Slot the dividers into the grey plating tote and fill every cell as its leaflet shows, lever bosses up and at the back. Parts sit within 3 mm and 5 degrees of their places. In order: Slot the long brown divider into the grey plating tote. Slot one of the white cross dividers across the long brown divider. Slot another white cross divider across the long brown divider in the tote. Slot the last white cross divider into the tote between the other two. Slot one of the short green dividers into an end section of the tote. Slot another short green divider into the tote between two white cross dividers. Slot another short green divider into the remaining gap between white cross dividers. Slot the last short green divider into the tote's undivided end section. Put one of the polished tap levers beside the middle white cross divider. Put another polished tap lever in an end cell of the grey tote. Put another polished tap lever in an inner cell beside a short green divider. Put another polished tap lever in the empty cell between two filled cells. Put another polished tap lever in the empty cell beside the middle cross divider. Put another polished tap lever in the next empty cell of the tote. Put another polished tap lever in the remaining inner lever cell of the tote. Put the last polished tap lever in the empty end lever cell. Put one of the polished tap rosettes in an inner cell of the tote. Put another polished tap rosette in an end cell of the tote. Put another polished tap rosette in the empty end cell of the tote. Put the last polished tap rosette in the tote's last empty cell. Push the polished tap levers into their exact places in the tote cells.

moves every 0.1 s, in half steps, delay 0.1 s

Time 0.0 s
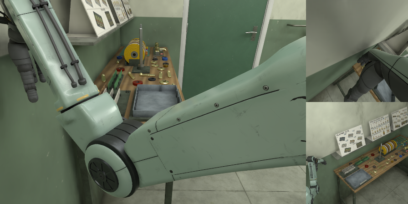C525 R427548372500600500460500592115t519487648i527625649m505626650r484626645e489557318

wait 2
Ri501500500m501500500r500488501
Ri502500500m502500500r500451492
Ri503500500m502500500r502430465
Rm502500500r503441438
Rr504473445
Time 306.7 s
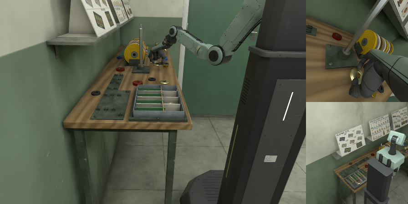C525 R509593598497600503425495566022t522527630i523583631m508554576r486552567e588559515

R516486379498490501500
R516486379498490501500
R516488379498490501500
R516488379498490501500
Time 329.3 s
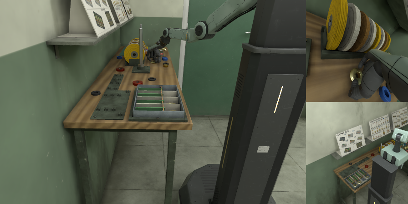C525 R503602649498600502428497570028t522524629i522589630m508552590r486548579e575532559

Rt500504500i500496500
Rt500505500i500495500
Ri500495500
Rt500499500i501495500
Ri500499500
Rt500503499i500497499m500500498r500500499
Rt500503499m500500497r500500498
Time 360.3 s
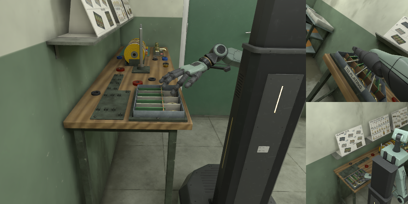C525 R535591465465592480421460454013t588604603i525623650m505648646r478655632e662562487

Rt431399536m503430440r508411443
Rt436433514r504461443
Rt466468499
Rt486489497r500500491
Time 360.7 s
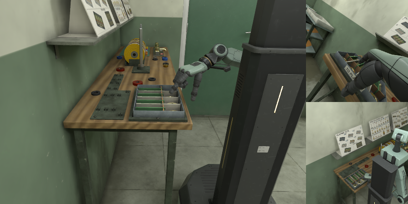C525 R535591465465592480421460454076t528494650i520625648m508553591r486548585e662562487

Rm500500499
hold
hold
R497496500i500498501
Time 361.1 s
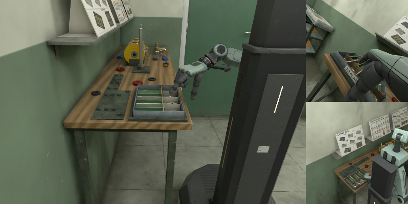C525 R535591465465592480421460454082t520487648i520625648m508553590r486548580e662562487

R489482491500496494500t500503501i500490502
R477470482500494487500t500504501i500489502
R461468475494502477500i500493501
R447472471484512469500t499505501i499496500
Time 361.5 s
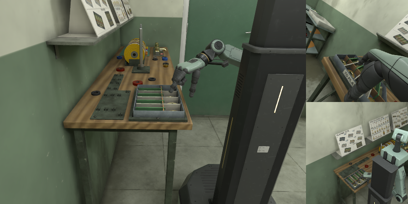C525 R532586462472593479419465452074t520491649i520615650m508553590r486548579e656564489

R438478466476522462500t499505500i499496500
R435486466474530459500t500505500i500497500
R429492463474534459500i500497500
R419500456482536463500t500504500i500497500
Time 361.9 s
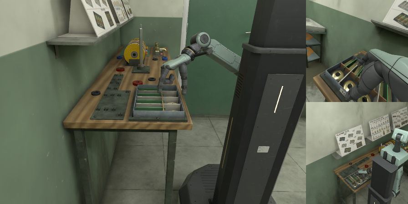C525 R519583454494593465405484474066t520497649i519611650m508553590r486548579e631571491

R410506452494536465500t500504500
R419514453520524480500t499504500i500497500
R433518457541508497500t500504500
R457516468545498507500t500504500i500497500
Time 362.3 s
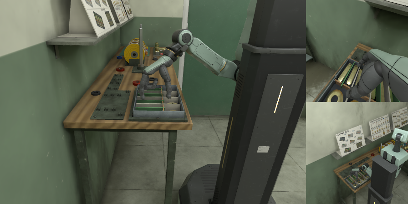C525 R503585445506594466400504494060t520501649i519608650m508553590r486548579e605571488

R478512480540494511500i500497500
R488510489528494508500t500503500i500497500
R493506495515494506500t500503500i500497500
R496502498507496505500t500504500i500497500
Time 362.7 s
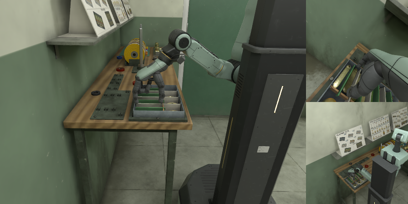C525 R496588441502600494400501492054t520505649i519604650m508553590r486548579e596569482

R500502500i500497500
Rt500504500i500497500
R502500499500500500500t500504500i500496500
Rt500504500i500496500
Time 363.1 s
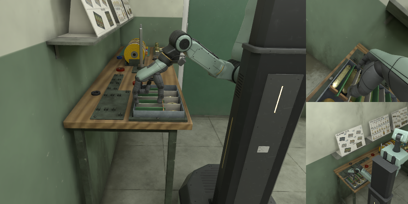C525 R496588441500600497400500491048t520510649i519600650m508553590r486548579e597569481

R500500500t500504500i500496500
Rt500504500i500495500
Rt500504500i500495500
Rt500504500i500494500
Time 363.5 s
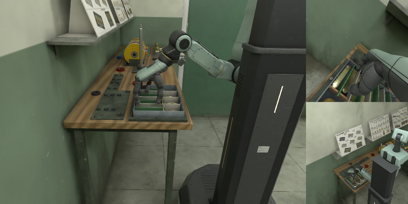C525 R496588441500600497400500491040t520514649i519594650m508553590r486548579e596569481

Rt500504500i500494500
Rt500504500i500494500
Rt500504500i500493500
Rt500504500i500493500
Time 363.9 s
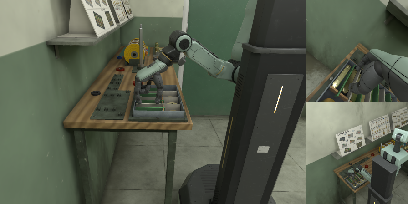C525 R496588441500600497400500491032t520519649i520588650m508552590r486548579e596569481

Rt500505500i501493500
Rt500505500i501493500
Rt500505500i501493500
Rt500505500i501493500
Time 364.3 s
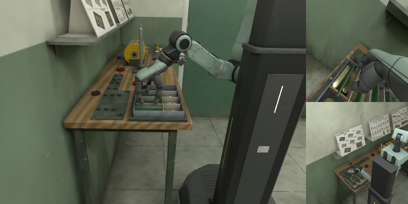C525 R496588441500600497400500491022t520525649i521579651m508552590r486548579e596569481

Rt500506500i501493500
Rt500506500i501493500
Rt500506500i500493500
Rt500506500i500493500
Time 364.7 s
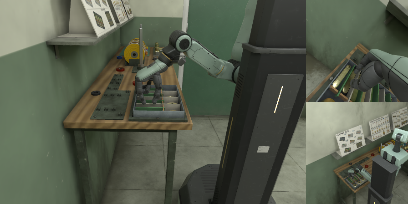C525 R496588441500600497400500491011t520531649i522570651m508553590r486548579e596569481

Rt500506500i501493500
Rt500506499
Rt500506499
Rt500506500i500499500
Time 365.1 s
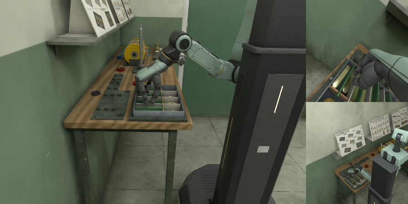C525 R496588441500600497400500491000t520538649i523562650m508553590r486548579e596569481

hold
Rt499504500
R498506501t500505500
R498518504t500505500
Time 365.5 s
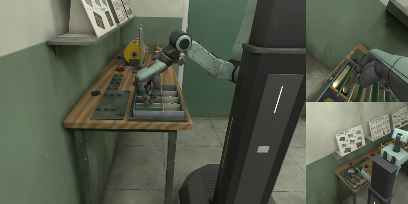C525 R496588441500600497400500491000t519544649i523562650m508553590r486548579e596569481

R500528506t500505500
R500528503t500504499i500496499
R501524502t500505498i500494498m500500496r500500497
R500516500i501495498r500500496
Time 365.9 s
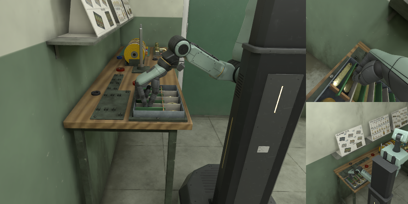C525 R496594442500600497400500491000t519547649i522563651m508553590r486548579e598569482

R500512500m500500496
R500512500m500500496r500501497
R506514500
R511514501t501508498i501493498
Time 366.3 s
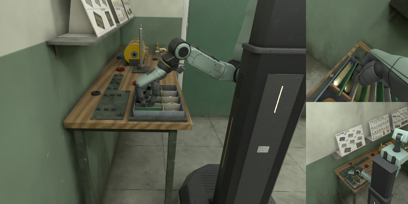C525 R495595442499600496400499491000t519547649i523562650m508553584r486549575e599569483

R513514500t502517494i503483494r500500499
Rt503525490i505474489m500500497r500501497
R506508500m500500496
R504498502r500501497
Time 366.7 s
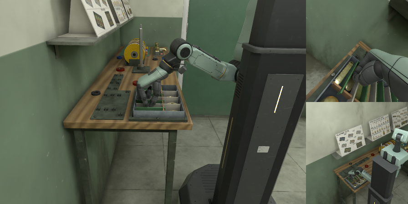C525 R497596442499600496400499491000t519549648i523561650m508553581r486550572e601570483

R504484502t503520492i504479491m500501497r500501497
R500468500i503480492
R500458500i504479491
R500452500t503519493i502481492
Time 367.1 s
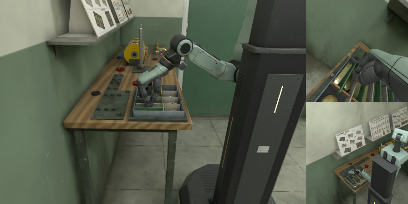C525 R497591442500600497400500491000t519549648i525560650m508554577r486551569e599569483

R500462500t502515495i500486494m500500501r500500501
R500482500t503519493i502481492
Rt503525490i502475489
Rt503518493i503482493m501501497r500501497
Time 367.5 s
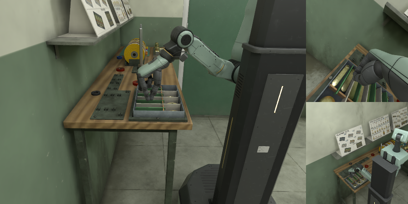C525 R497585442500600497400500491000t518549648i523561650m508554578r486551569e596569481

Rt502504498i501496498
Rt500499500i496504501m500499500r500499500
Rt501497501i492507502m500498506r500498506
Rt504500500i498504501m500498508r500498508
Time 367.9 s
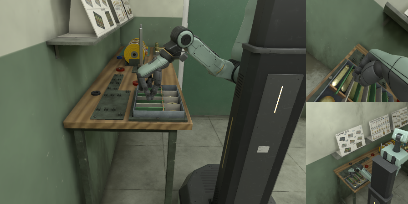C525 R497585442500600497400500491000t515548648i525559650m508554577r486551568e596569481

Rt504503499i500499499m500500506r500499506
Rt506499500i500504501m500500504
Rt531515495i498534504m499499518r500498508
Rt552532481i500573494m497529557r499505539
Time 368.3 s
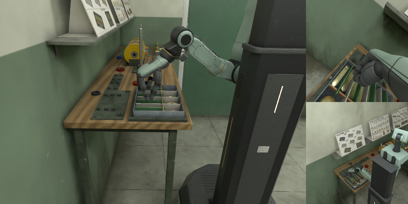C525 R497585442500600497400500491000t520548648i524565651m508552585r486549575e596569481

Rt552548464i508590474m496591559r495551567
Rt527554452i511574461m498627517r490615539
Rt499546457i511539470m501599481r490616499
Rt492527475i505514486r497571473
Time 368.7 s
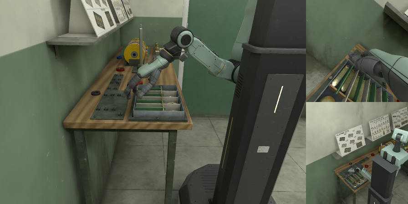C525 R497585442500600497400500491039t579604606i531665624m504660642r478631643e596569481

Rt492513488i502504496m501511489
Rt497504497m500503496r502505494
Rt498502499i498493508
Ri496493508
